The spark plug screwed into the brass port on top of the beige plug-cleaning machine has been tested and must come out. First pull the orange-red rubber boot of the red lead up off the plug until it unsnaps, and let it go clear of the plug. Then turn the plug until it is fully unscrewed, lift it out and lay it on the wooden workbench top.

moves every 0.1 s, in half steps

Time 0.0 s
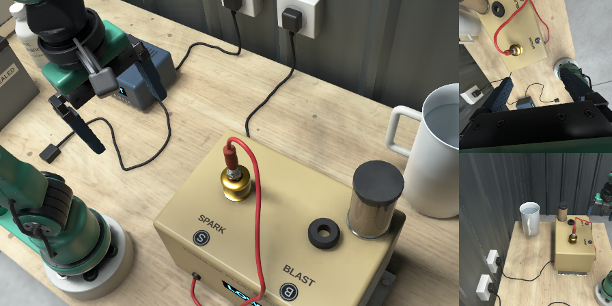C555 R461596330513599499427509432076

hold
R502502501502512500500
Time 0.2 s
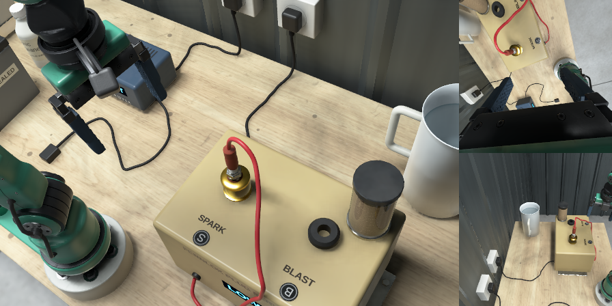C555 R461596330513599499426509433076

R505504503508528498500
R507506504513550495500
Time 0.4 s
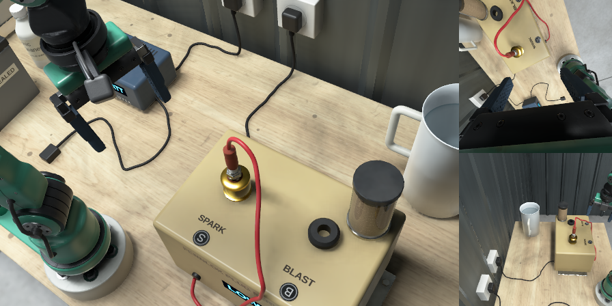C555 R462597331514599501418512444076

R509510504517574494500
R512512505521588493500
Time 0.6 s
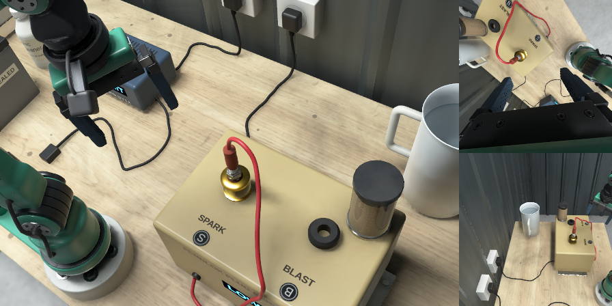C555 R463598331517598503406517472076

R514512507523596492500
R514512507525600494500
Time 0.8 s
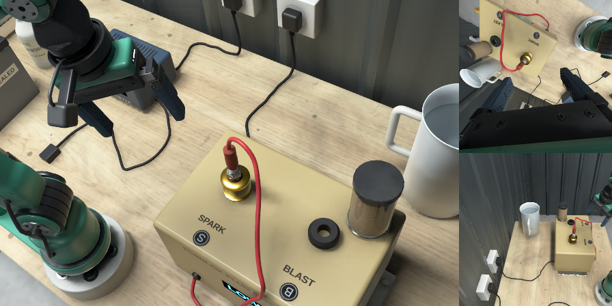C555 R464599332521598505403521509076

R514512507530600495500
R514514505532602494500
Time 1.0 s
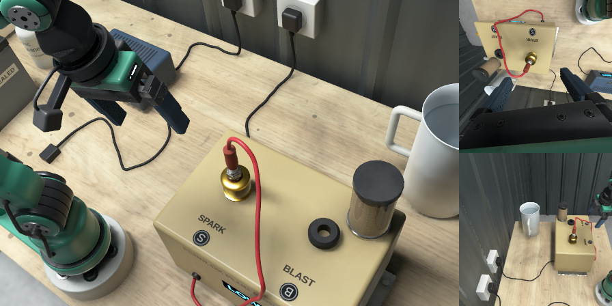C555 R466601333526596507414520546076

R514514505532600496500
R514516507534600498500
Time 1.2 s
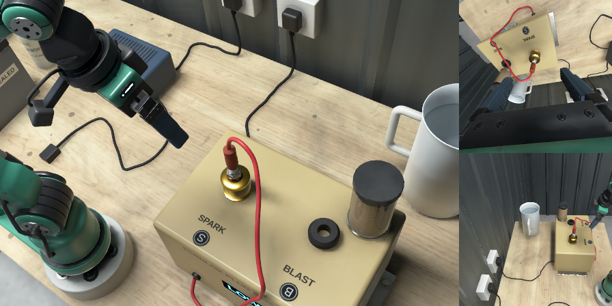C555 R467602333530595509438513577076

R512516507536598497500
R512514505539598499500
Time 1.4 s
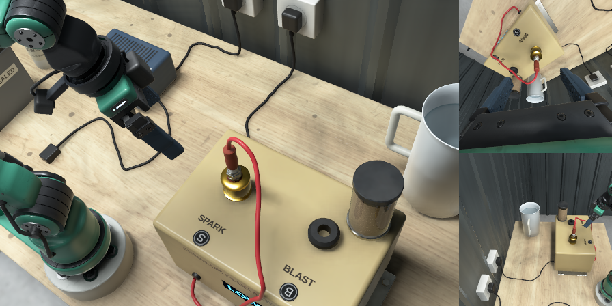C555 R469604334535593510470501595076

R514514505541594498500
R514516505543596500500
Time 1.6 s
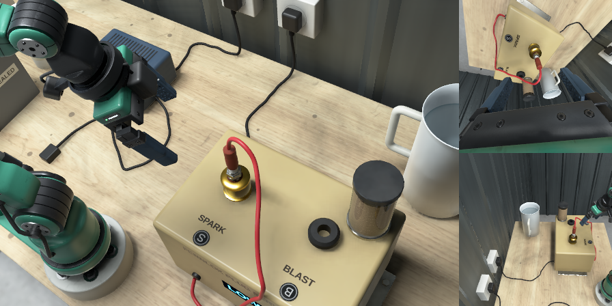C555 R470606335539591511505486599076

R512518505546596501500
R512516505546594501500
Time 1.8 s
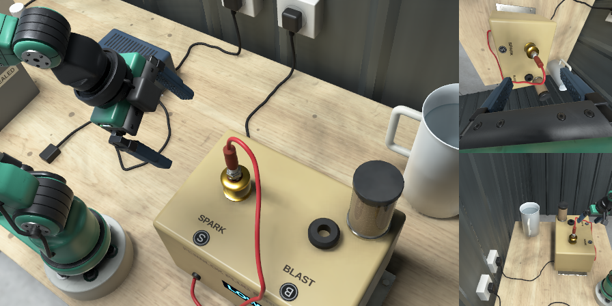C555 R471608335543590512539470587076

R511516503548592501500
R511518503552590502500
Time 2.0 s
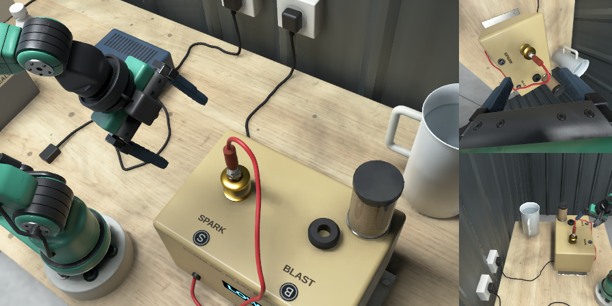C555 R473610336547587513565456562076

R511518503554590501500
R511518503554590503500
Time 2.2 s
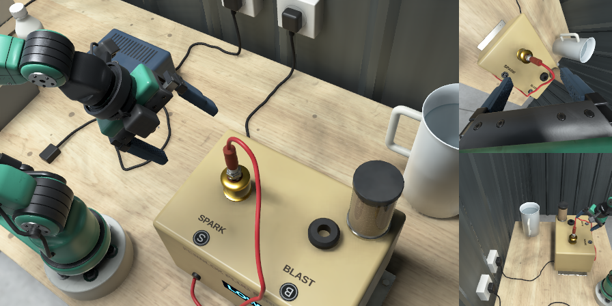C555 R474611336551585514580447528076

R511520503559590504500
R511520503561588504500
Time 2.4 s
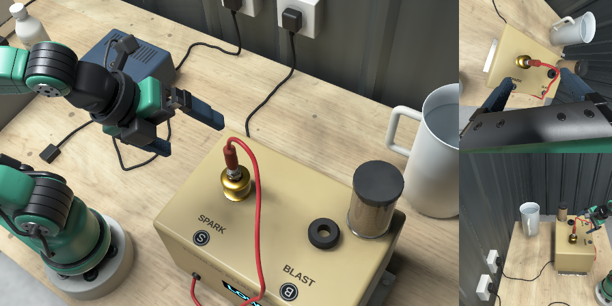C555 R475614336555582515584447488076

R509518504561586504500
R509518504561584505500
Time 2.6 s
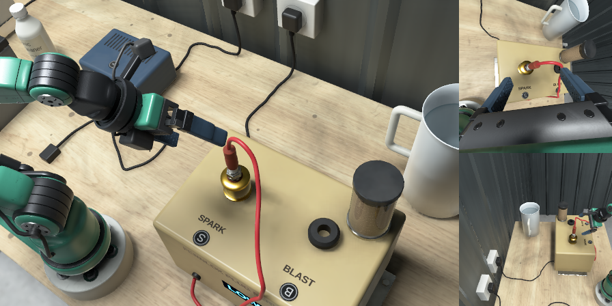C555 R476616337558580516575455451076

R511520501563582505500
R511520501561578504500
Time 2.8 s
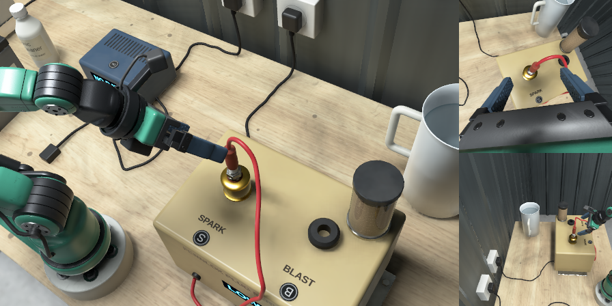C555 R477618337562577516555471422076

R508518500556572503500
R506512500544556502500
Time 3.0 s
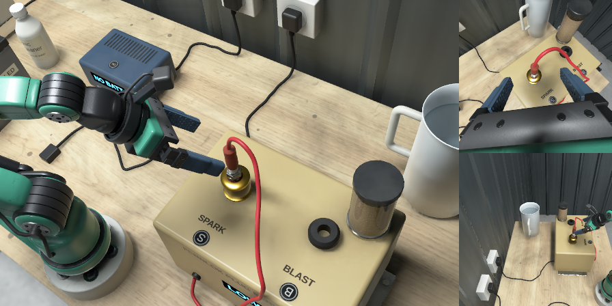C555 R478620337565574515534488407076

R504508501532538502500
R502506501519522501500
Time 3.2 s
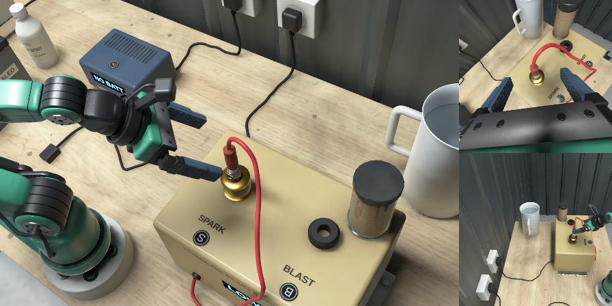C555 R479621337566574514523498403076

hold
R500500500502502500500
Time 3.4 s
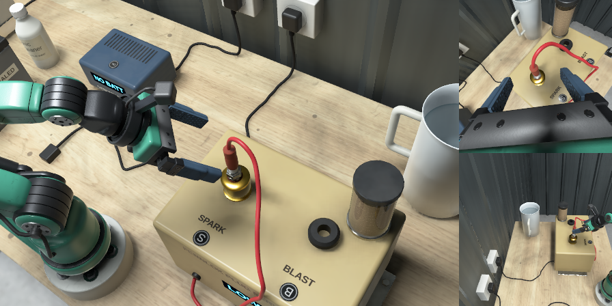C555 R479621337567573514521500402076

hold
hold
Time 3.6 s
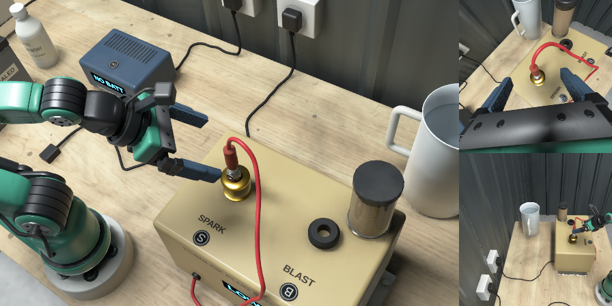C555 R479621337567573514521500402076

R509516504499500496462
R520534507500500492460
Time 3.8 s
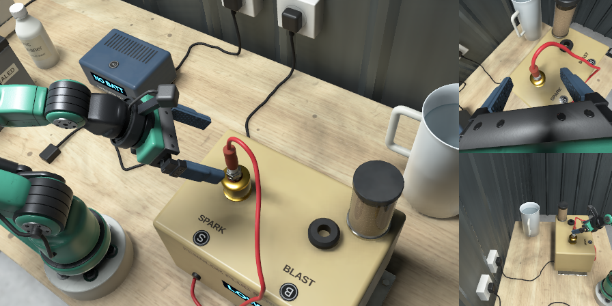C555 R480623338568572514521500402076

R531542509500498494460
R535540508501500496500
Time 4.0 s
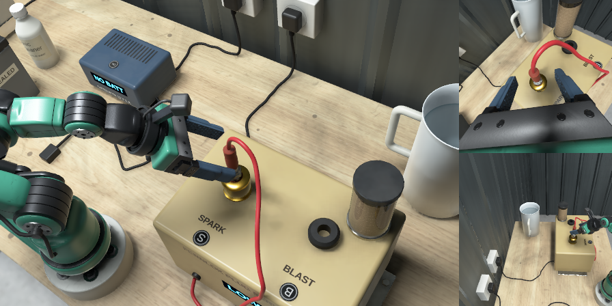C555 R484628339570570515521500402049

R529532507501500498472
R518520506
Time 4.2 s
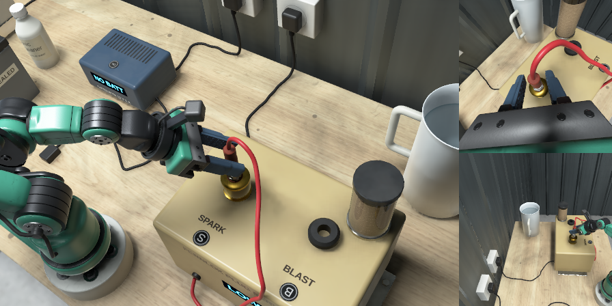C555 R487631339570570515521500402032

R509510502
hold
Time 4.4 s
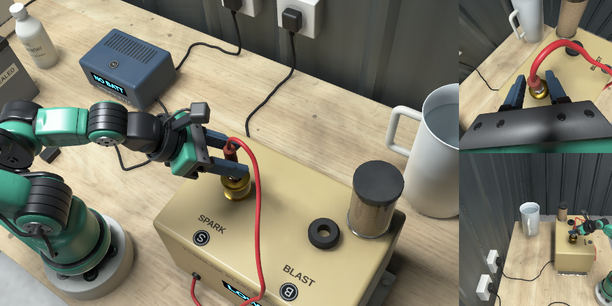C555 R487632340570570515521500402032

hold
R500500500500500500469
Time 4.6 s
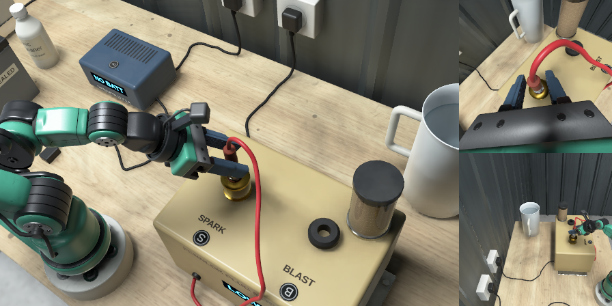C555 R487632340570570515521500402021

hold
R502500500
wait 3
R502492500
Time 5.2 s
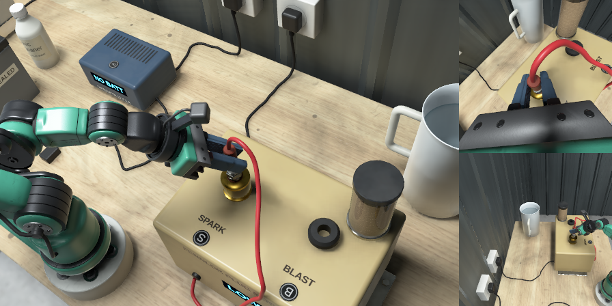C555 R487632340570570515521500402015

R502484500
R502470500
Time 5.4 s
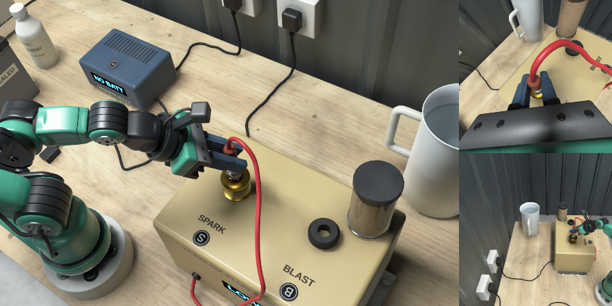C555 R487631340570570515521500402015

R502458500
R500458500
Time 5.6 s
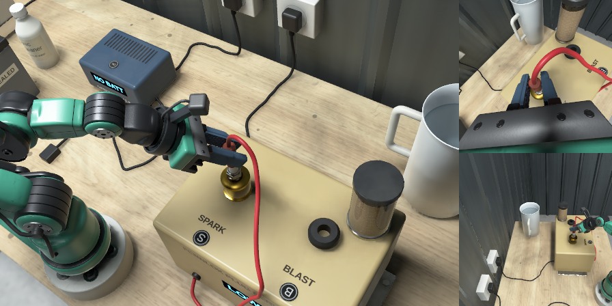C555 R487627340570570515521500402017

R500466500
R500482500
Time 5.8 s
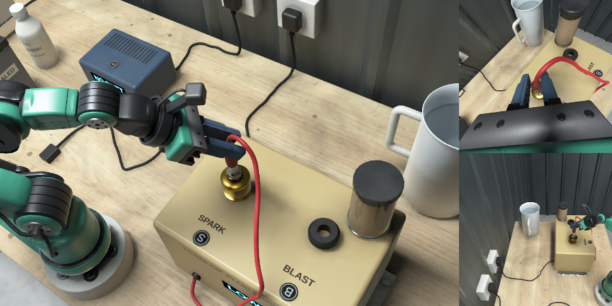C555 R487623340570570515521500402017

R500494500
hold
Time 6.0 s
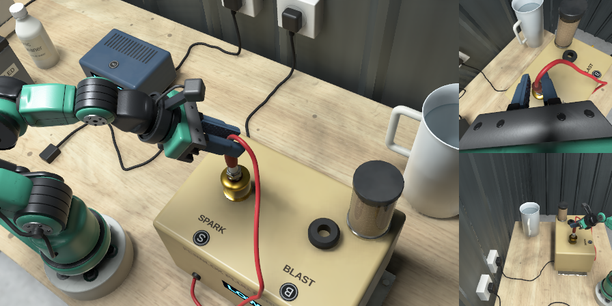C555 R487622340570570515521500402017

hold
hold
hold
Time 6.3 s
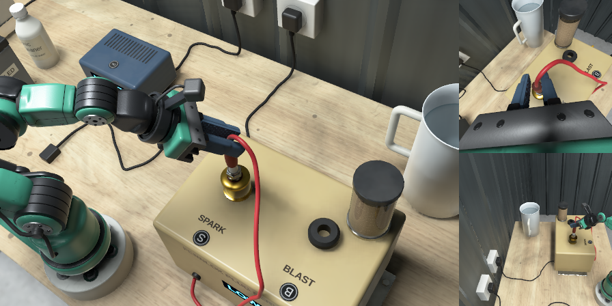C555 R487622340570570515521500402016

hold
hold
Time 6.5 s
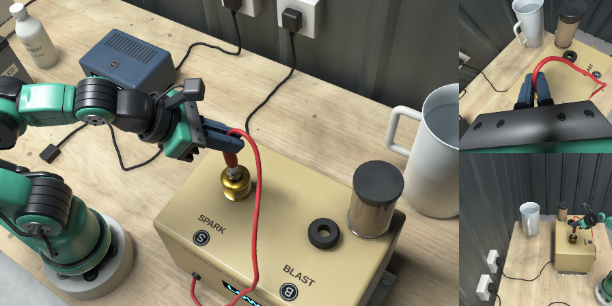C555 R488622340571569515521500402005

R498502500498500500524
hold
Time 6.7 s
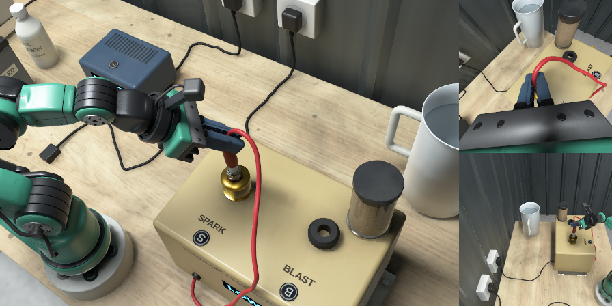C555 R488622340571569515521500402005

hold
R498502500500500502500
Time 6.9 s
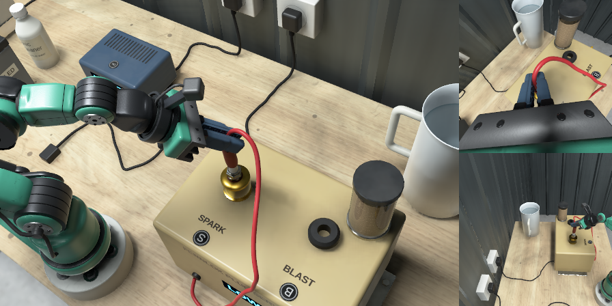C555 R488622340571569515521499402007

hold
hold
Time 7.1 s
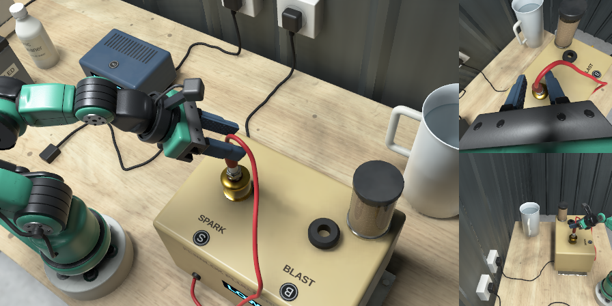C555 R487622340570569515521500402029

R500502500
R500516500
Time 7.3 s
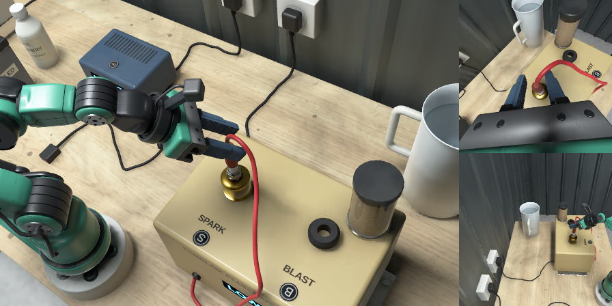C555 R487623340570569515521500402029

R500534500
R500538500
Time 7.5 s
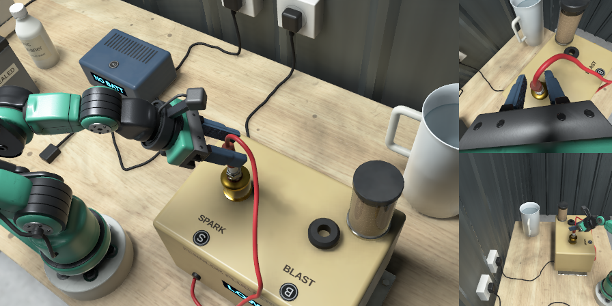C555 R487627340570569515521500402029

R500530500
R500518500
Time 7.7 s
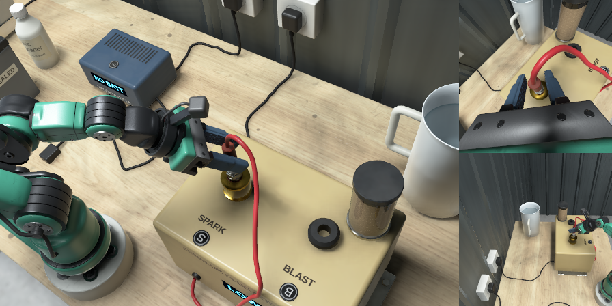C555 R487630340570569515521500402029

hold
hold
R500500500500500500471
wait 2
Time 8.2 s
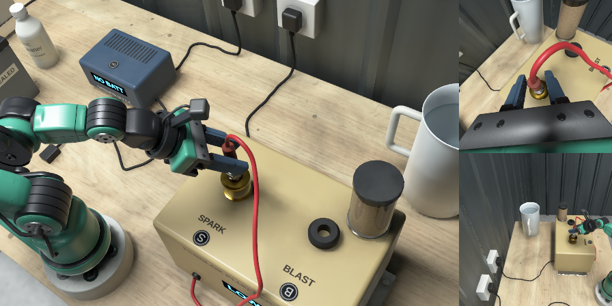C555 R487630340570569515521500402029

hold
hold
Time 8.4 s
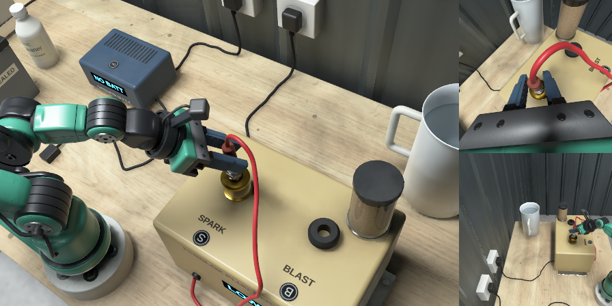C555 R487630340570569515521500402016

hold
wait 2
R500494500
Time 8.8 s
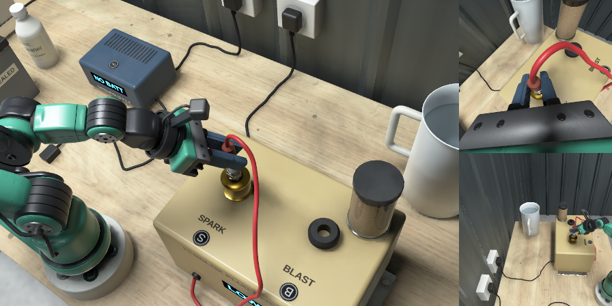C555 R487630340570569515521500402015

R500486500
R500474500
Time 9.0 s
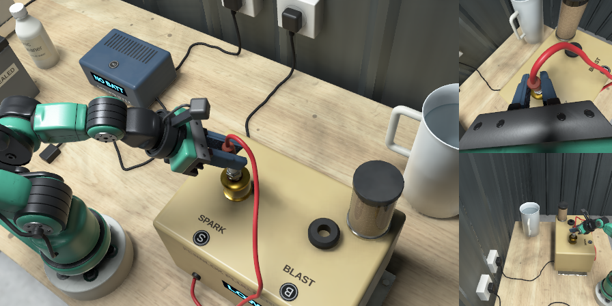C555 R487630340570570515521500402015

R500466500
R500466500
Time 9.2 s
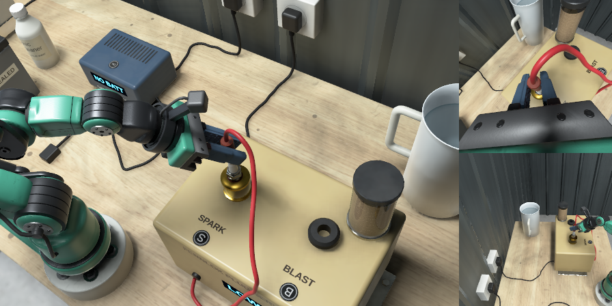C555 R487626340570570515521500402015

R500472500
R500482500
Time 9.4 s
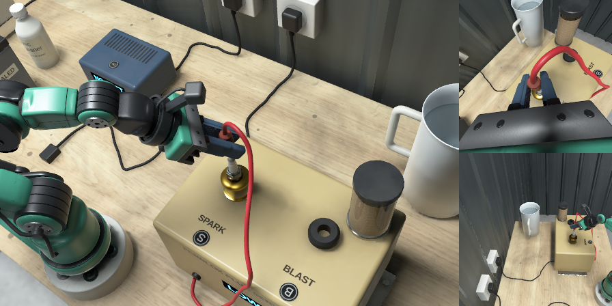C555 R487623340570569515521500402015

hold
hold
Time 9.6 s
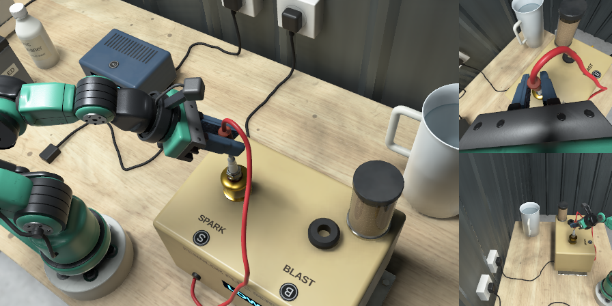C555 R487622340570569515521500402015

hold
R515500478499508504500
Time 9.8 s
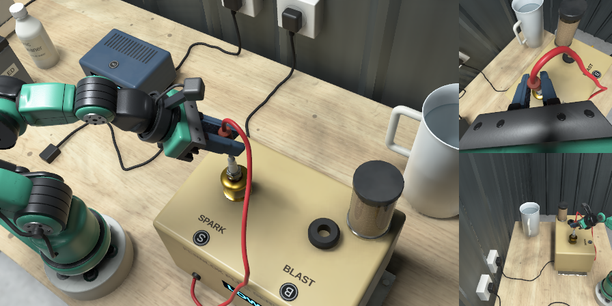C555 R488622339570570514520500402015

R530502453500516506500
R543510434498524509500
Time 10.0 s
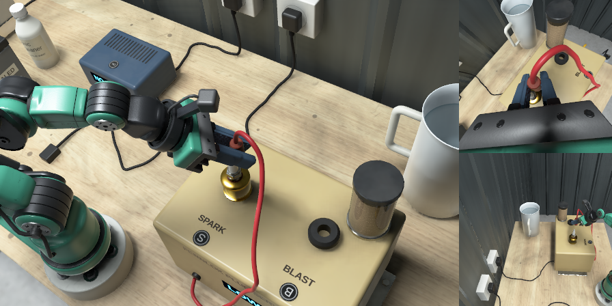C555 R492623333569572509513500401015

R551522423499528511500
R543554434499524511500
